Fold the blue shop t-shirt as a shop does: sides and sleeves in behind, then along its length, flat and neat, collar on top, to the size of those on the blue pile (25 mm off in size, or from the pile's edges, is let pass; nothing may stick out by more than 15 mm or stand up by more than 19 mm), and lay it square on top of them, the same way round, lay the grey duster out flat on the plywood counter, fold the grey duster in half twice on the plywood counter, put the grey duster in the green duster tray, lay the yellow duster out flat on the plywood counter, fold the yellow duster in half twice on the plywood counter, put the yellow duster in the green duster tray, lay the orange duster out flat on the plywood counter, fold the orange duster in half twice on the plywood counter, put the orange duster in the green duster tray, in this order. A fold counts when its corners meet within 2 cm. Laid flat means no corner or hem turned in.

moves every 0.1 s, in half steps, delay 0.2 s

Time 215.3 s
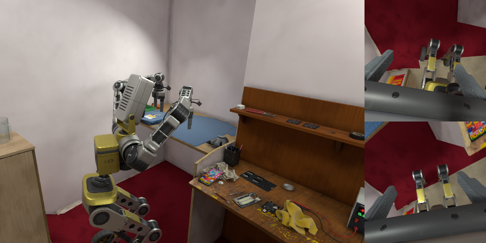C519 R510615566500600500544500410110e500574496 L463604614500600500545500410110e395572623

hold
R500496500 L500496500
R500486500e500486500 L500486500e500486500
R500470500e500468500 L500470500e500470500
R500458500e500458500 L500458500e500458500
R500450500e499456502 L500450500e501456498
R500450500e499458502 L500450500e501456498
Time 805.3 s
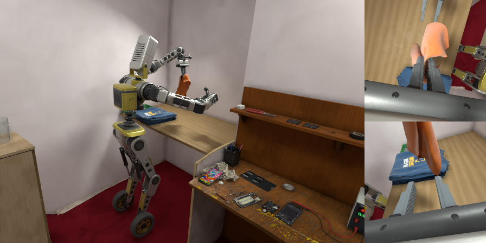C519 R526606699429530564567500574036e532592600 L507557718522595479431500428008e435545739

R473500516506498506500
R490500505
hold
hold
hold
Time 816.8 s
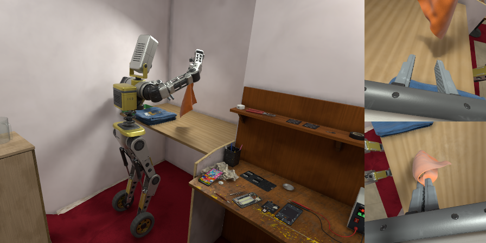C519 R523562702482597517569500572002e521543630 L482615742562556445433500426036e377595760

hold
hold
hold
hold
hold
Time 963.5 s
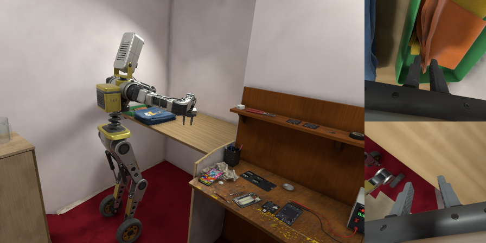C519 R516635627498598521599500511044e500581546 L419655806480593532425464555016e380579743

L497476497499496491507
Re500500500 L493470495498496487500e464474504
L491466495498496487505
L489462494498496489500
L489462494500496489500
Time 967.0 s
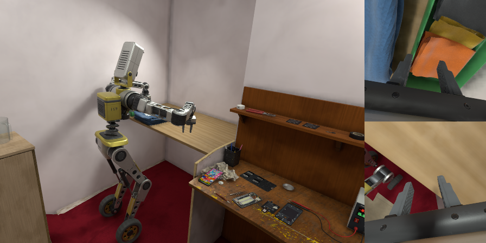C519 R516649627498598521599500511044e500596546 L412647791497598520420486558045e352582743

L507504515498492495488
L514506533493482489477
L516508538494480487500
L515510535494480487489
L516512531494480487500
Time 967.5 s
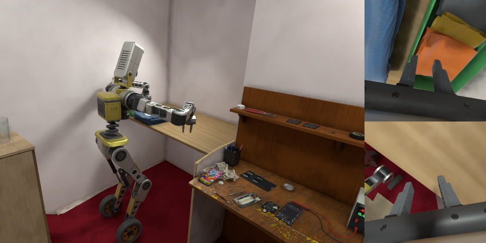C519 R516650627498598521599499511044e500596546 L413648794499599517416490553022e355582744

L517512529494480487489
L516514527494480487500
L515514524496480488500
L513514524498488493500
L514516522
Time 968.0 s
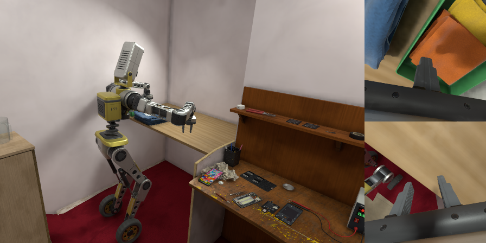C519 R516650627498598521599500511044e500596546 L418651803509599511406505535000e365586745

L515520518
L513520517
L512522515
L511522512
L506514508
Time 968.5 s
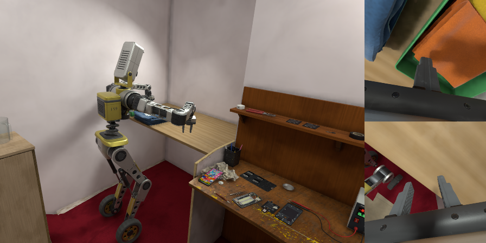C519 R516650627498598521599499511044e500596546 L421656808511599511405507531000e373590744

L501504503
hold
hold
L500510500
L500518500
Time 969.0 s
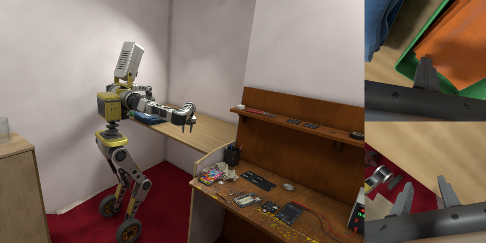C519 R516650627498598521599499511044e500596546 L423659809511599511405507531000e378592744

L500522500
L500520500
L500514500
L500510500
hold
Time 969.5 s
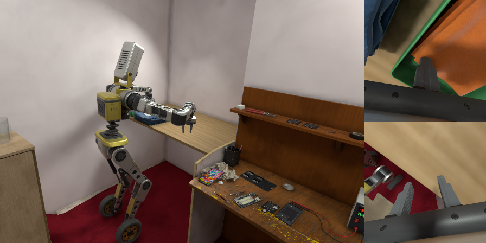C519 R516650627498598521599500511044e500596546 L423663809511599511405507532000e379595743

L501502498
L501500496
L501500496
L502502494
L503502492
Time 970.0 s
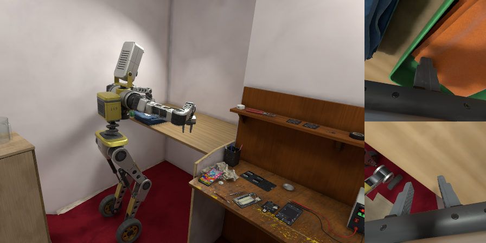C519 R516650627498598521599500511044e500596546 L423664809511599511405507532000e379595743

hold
L502500494
L502502494
hold
hold
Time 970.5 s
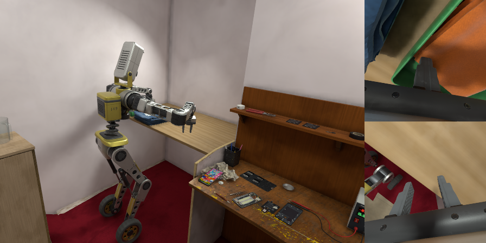C519 R516650627498598521599500511044e500596546 L423664808511599511405507531000e376595744

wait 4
L501502498
hold
hold
L500506500
L500508500
L500510500
L500512500
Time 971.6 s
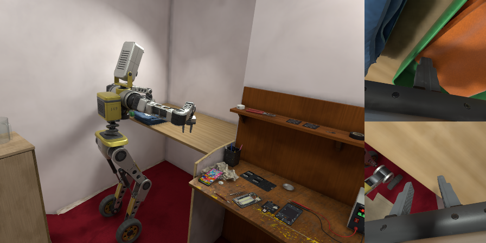C519 R516650627498598521599500511044e500596546 L424664807511599511405507531000e376595744

L500514500
hold
hold
hold
hold
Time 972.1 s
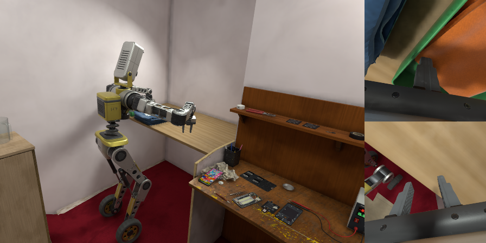C519 R516650627498598521599499511044e500596546 L424665807511599511405507531000e377595744

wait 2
L500504500
L498494499
L497484501
L496476501e492480504
L497472501
L497474501
L497476501
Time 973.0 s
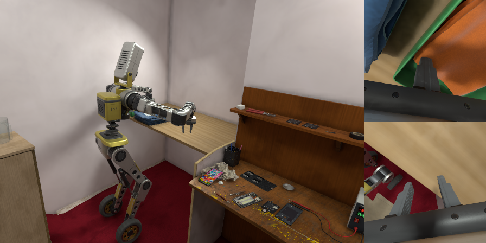C519 R516650627498598521599500511044e500596546 L423662807511599511405507532000e375593744

L497476501
L497484501
hold
hold
hold
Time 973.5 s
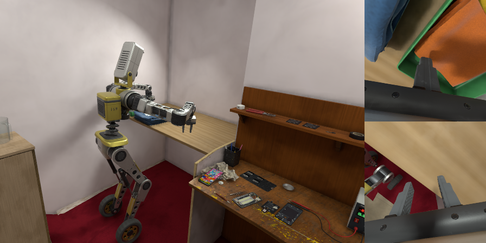C519 R516650627498598521599499511044e500596546 L422655807511599511405507532000e373589744

L497490497503502503510
L492480493506506508509
L491476490509506512500
L489478490509506512500
L488478492507508511500
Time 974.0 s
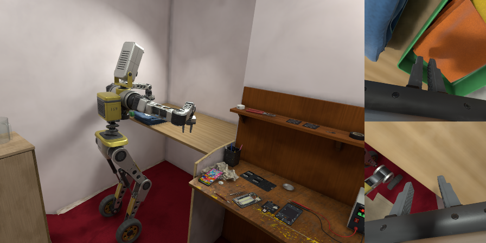C519 R516650627498598521599500511044e500596546 L421653807507599514406502534010e371588745

L490476492507508511506
L490476492509508512500
L491476490509506512504
L490476492507506509500
L490478492507508509500e488480498
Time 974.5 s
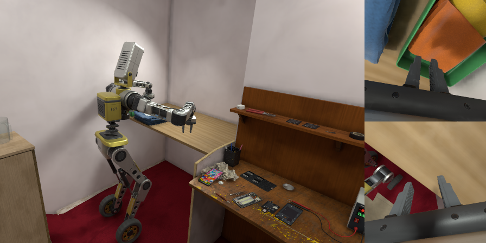C519 R516650627498598521599500511044e500596546 L418646804498598522409489540020e366583745

L494488494
hold
hold
hold
L504514506495496496495
L509526512490492492490
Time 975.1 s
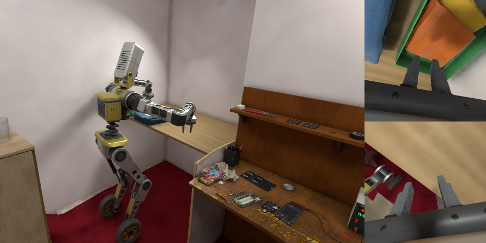C519 R516650627498598521599500511044e500596546 L417643803494596526411483543020e363579744

L510532514487490489500
L510530514487490489497
L509530512489490490500
L509528510489492490495
L507526509487492489500
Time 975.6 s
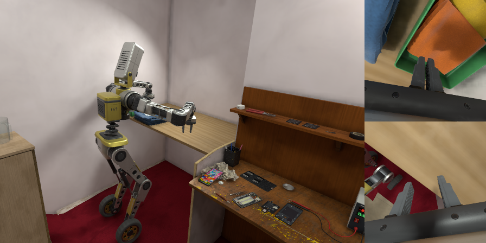C519 R516650627498598521599499511044e500596546 L418649806500599517408493538004e369584745

L504524506489490490500
L502524505494494494500
L503526503
L503526503
L503524503
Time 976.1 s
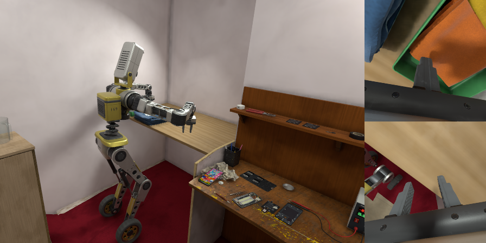C519 R516650627498598521599499511044e500596546 L420656808507599507405505531000e377590744

L501522503
L502520501
L500516500
L499508502
L500504500
